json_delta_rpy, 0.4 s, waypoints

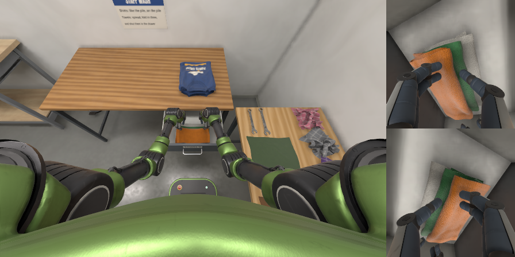R 584 -85 766, -10 0 -99, -88 -46 9, 32, tips 0 -25 145, 12 25 147, -12 24 147. L 584 91 754, -12 0 -99, 89 -44 -11, 33, tips 0 26 146, 12 -25 147, -12 -25 147. Base. Head 0 63. Camera 98 0 1663, 45 0 -89, 0 -100 0

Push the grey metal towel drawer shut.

{"right": {"position": {"x": -31.8, "y": 1.2, "z": 50.1}, "rotation": {"roll": -0.4, "pitch": -7.3, "yaw": 7.3}, "grip": 0.22, "thumb": {"thumb_x": 0.0, "thumb_y": 1.1, "thumb_z": -0.4}, "index": {"index_x": 0.0, "index_y": -1.0, "index_z": -0.4}, "middle": {"middle_x": 0.0, "middle_y": -1.0, "middle_z": -0.4}}, "left": {"position": {"x": -8.5, "y": 9.2, "z": 47.9}, "rotation": {"roll": -0.5, "pitch": -3.5, "yaw": -2.0}, "grip": 0.28, "thumb": {"thumb_x": 0.0, "thumb_y": 0.8, "thumb_z": 0.0}, "index": {"index_x": 0.0, "index_y": -0.8, "index_z": 0.0}, "middle": {"middle_x": 0.0, "middle_y": -0.2, "middle_z": -0.1}}}
